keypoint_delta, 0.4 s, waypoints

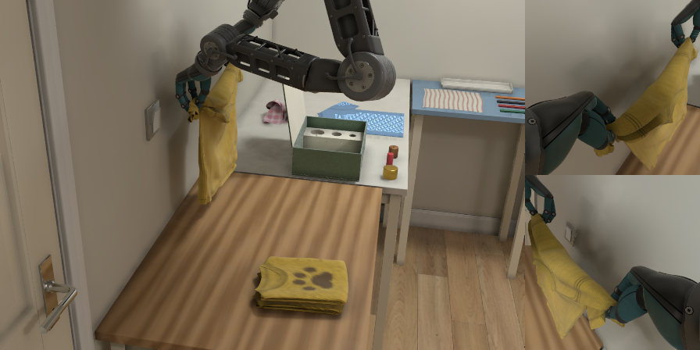R -80 574 1926, -3 99 -15, -97 -6 -24, 0, tips 14 40 125, 22 49 125, 5 50 126, -12 47 122. L -151 573 1570, 5 99 15, 80 5 -60, 0, tips 10 -47 121, 23 -54 124, 4 -62 126, -12 -53 122. Base. Camera 965, 1 44 90, 100 -2 0

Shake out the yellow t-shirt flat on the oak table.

R497565501t507540477i496476487m500486492r500501500 L497565502t510472484i497518491m501514494r500500500
